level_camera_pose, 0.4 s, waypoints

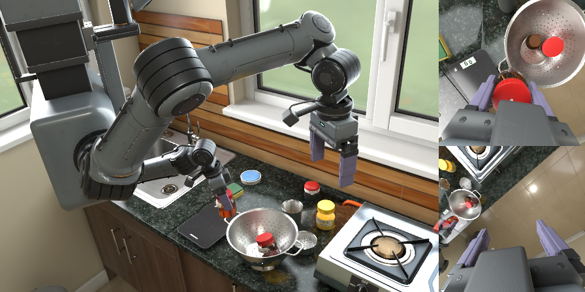R 182 495 702, 0 100 0, 34 0 -94, 94. L -65 885 1108, 25 97 1, 13 -3 -99, 64. Camera 1092, -5 51 86, 99 10 0
R545624426500600500534500406094 L484721527525597501513497401064

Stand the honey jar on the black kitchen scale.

L469728543523597504521499402054
